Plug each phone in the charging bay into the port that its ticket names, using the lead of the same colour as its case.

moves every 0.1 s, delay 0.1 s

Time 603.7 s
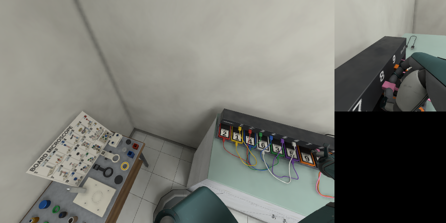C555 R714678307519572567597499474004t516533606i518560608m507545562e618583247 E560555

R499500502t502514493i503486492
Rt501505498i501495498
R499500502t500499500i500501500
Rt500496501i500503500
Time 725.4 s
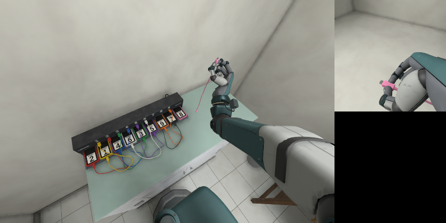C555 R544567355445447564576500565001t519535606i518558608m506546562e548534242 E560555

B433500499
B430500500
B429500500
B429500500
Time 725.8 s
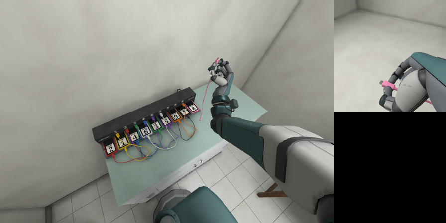C555 R544567355445447564576500565001t519535606i518558608m506546562e548534242 E560555

B431500499
B434500500
B439500500
B445500500
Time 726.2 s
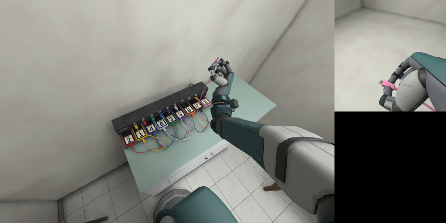C555 R544567355445447564576500565001t519535606i518558608m506546562e549534242 E560555

B451500499
B458500499
B467500500
B476500500
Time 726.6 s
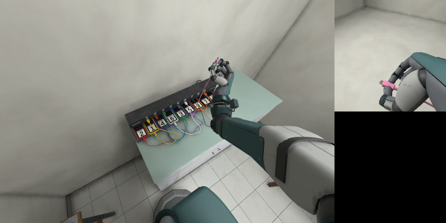C555 R544567355445447564576500565001t519535606i518558608m506546562e549534242 E560555

B486500500
hold
hold
B500500500
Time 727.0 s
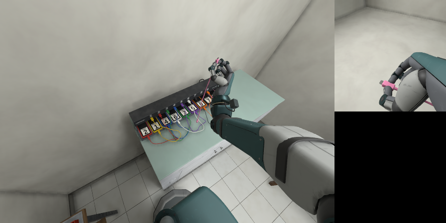C555 R544567355445447564576500565001t519535606i518558608m506546562e548534242 E560555

R500500499
R506499489500502500500
R518499477500504500500
R526500469500505500500
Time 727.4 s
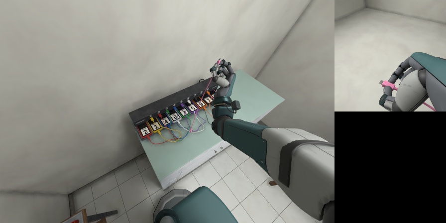C555 R547567351447447566578500563001t519535606i518558608m506546562e549533238 E560555

R527500466500506500500t500510494i502490494
R526500466500506500500t501512493i503488493
R525500468501506500500t501514492i503486492
R519500477501505500500t501517490i501484490
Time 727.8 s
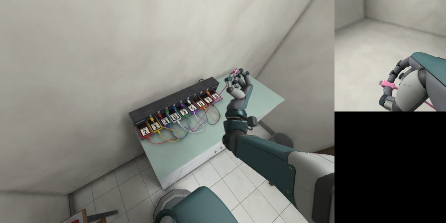C555 R558567337453447570583500556001t519535606i523558608m506546562e550530228 E560555

R510502490t502519488i499483488
R504502498i503482487
R502503501t502515491i502485491
R502503500t502511494i502489494m500500499
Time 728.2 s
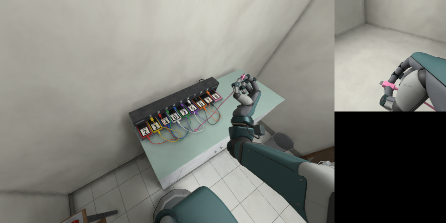C555 R561568335454447571584500554001t518536606i519558608m506546562e550530227 E560555

R502503500500500500500t501509495i501491495
R502503500
R502503500m500500501
R502503500500501500500
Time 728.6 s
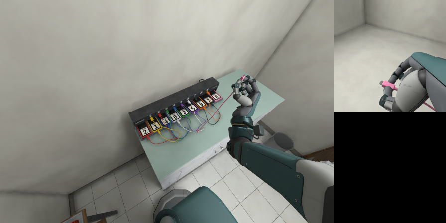C555 R561569335455447572584500553001t519535606i518558608m506546562e551530229 E560555

R502503500
R502504500
R502504500
R502505500
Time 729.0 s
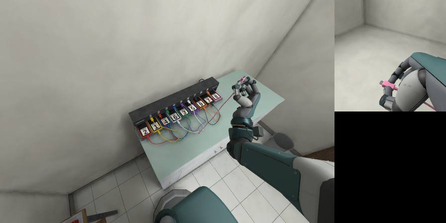C555 R562571335455447572585500553001t519535606i518558608m506546562e551531230 E560555

R502505500
R503506500500501500500
R504508501
R505510501500501500500
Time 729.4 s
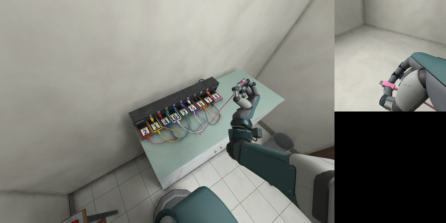C555 R564574335456447572585500552001t519535606i518558608m506546562e552532233 E560555

R506511501500501500500
R510512506499502499500
R516513515498504499500
R524515525496505498500
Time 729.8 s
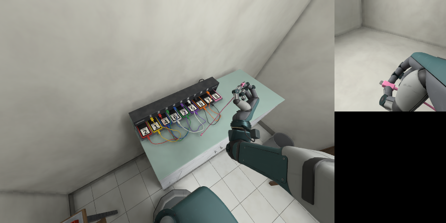C555 R568579338458448574587500549001t519535606i518558608m506546562e554534240 E560555

R530519532495507498500
R534521535494507497500t501510494i502490494
R535522536494507497500t501513493i502488493
R534525534492507497500t502515492i503486492
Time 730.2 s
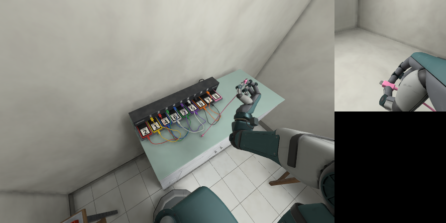C555 R581587353463456582591500541001t519535606i518558608m506546563e559540252 E560555

R532530532490507496500t502517490i504485490
R527537528486506495500t502519488i504483488
R521543524483505495500t502520487i504482487
R518545521481505494500
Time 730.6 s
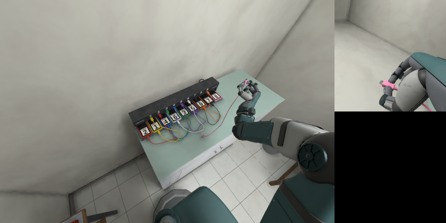C555 R592604366468474591594500533001t519536606i518558608m506546563e565548262 E560555

R517546520480504493500
R517546520480503493500
R517547520480502493500
R516547520480501493500
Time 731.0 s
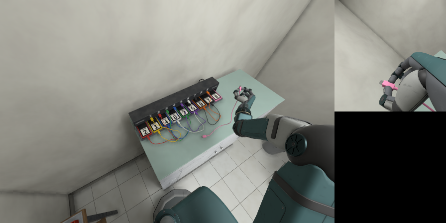C555 R598625375471503596596499529001t519536606i519558608m506546563e569555268 E560555

R516547520480500493500
R516546520480499493500
R516546520480499493500
R515546520480498493500
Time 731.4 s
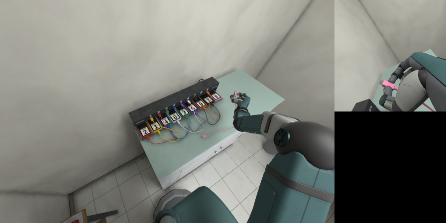C555 R605646384472533590595498531001t519536606i519558608m506546563e572564275 E560555

R515547520480497493500
R514548520480495493500
R512548520480494492500
R509548519480492491500
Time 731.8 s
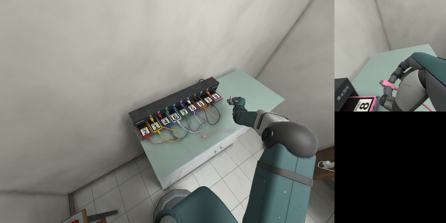C555 R609667393471560575593498538001t519536606i519558608m506546563e576577282 E560555

R507548519480490490500
R504543519484490492500
R501534518489492494500
R497524517494495497500
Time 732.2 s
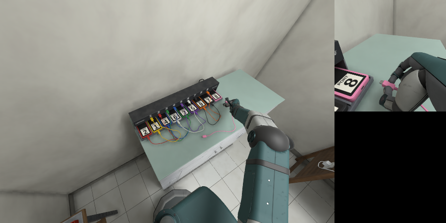C555 R611686400470578554586498550001t519536606i519558608m506546563e577595288 E560555

R493516516497497499500
R492511514499498499500
R494507511t501517489i503484489
R497504506501499500500t501513492i502487492m500500499
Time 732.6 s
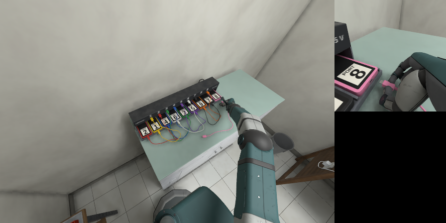C555 R608692406469580551584498554001t519536606i519558608m506546563e576606290 E560555

Rt500509495i501491495
hold
hold
Rt501509495m500500501
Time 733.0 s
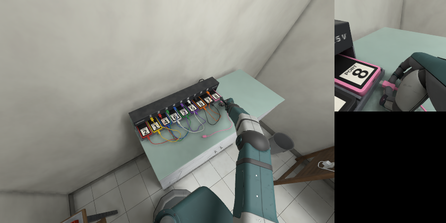C555 R608692406469580551584498554001t519535606i518558608m506546562e576607290 E560555

R500499500500500500500
hold
R499498502497496496500
R498498505493491492500
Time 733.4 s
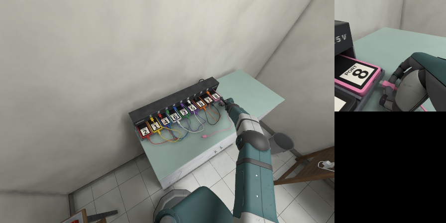C555 R607692407470581549583497556001t519535606i518558608m506546563e576607291 E560555

R497498506494492493500
R497499505497496497500
R497499505
R498500504500499500500
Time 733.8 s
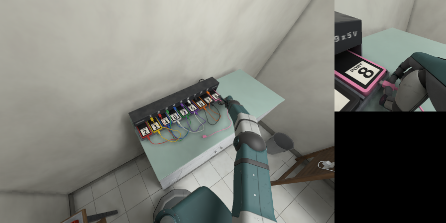C555 R606691409471586542578496562001t519535606i518558608m506546563e575611291 E560555

R498501503
R498500504
R498500503t501511494i502490494
Rt502513493i502488493
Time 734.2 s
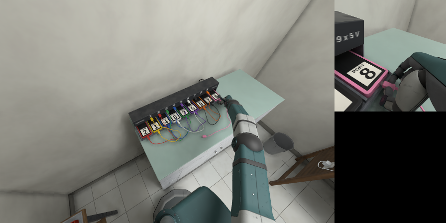C555 R606692410471586542578495563002t518535606i518558607m506546563e575614291 E560555

Rt503515491i503486491
Rt503517490i503484490
Rt504518489i504483489
R498500501t503516491i503485490
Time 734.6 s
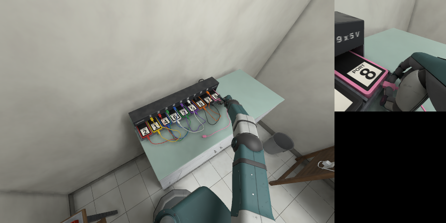C555 R606692410471586542578495563002t518535606i519558608m506546563e575614291 E560555

R496500500t503514493i502487492
R496500500500499500500t502512494i502489493
R495499500t502511495i502490494
Rt502510495i502491495
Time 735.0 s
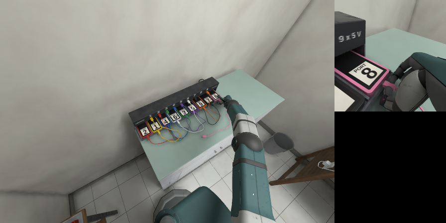C555 R605692410471586542578495563001t519536606i518558607m506546563e574612291 E560555

Rt501509496
R497500501t501508496
Ri502491495
Ri502490495
Rt502514492i503485491m500499501
R497500502t502517490i504482489
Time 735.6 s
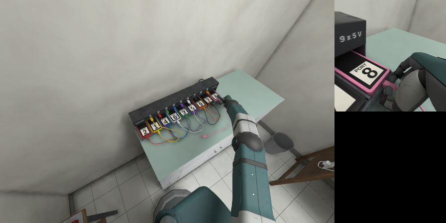C555 R604692410471586542578496563001t519536606i518559608m506545563e574612291 E560555

R496500503500499499500t502518489i504482488
R495500504m500500499
R494500505
R494500506500499500500
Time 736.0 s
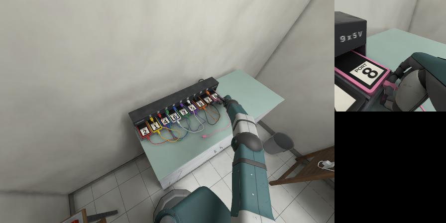C555 R604692410471586542577495563000t518536606i518559607m506545563e573613292 E560555

R494500506
R494500506
hold
hold
